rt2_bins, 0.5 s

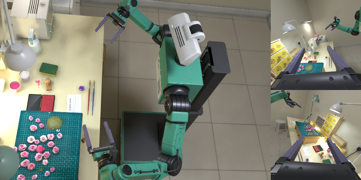R 396 -196 381, 55 82 -16, 83 -50 26, 80. L 419 300 412, 30 -95 -7, -93 -28 -23, 80. Camera 432 765 1589, -13 -48 -87, -99 2 14

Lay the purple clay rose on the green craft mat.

0 152 158 41 103 172 80 13 128 128 128 128 128 128 0
